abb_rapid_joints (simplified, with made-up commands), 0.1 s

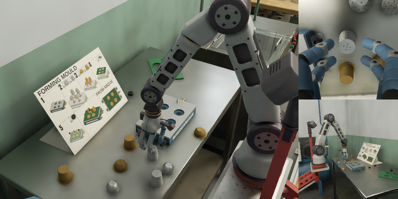R joints -15 19 132 0 28 -75, 653 99 82, 1 0 -100, 0 100 0, 48, tips 18 -32 147, 18 32 146, -18 32 146, -18 -32 146. Torso joints 430. Base. Camera 185 892 981, 42 -68 -60, -85 -52 0
MoveAbsJ [-14.6,19.4,132.5,0.1,27.8,-75.4], v10, fine, tool0;
g_MoveTo 47.5;
Set_thumb [18.4,-31.7,146.8];
Set_index [18.4,31.9,146.2];
Set_middle [-18.4,31.9,146.2];
Set_ring [-18.4,-31.9,146.2];
Set_torso [429.8];
Set_base [0.0,0.0,0.0];

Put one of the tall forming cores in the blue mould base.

MoveAbsJ [-14.4,21.8,133.1,0.1,24.8,-75.6], v100, fine, tool0;
g_MoveTo 43.9;
Set_thumb [18.4,-27.7,145.8];
Set_index [18.4,28.9,146.2];
Set_middle [-18.4,28.9,146.2];
Set_ring [-18.4,-28.9,146.2];
Set_base [0.0,-0.2,0.0];
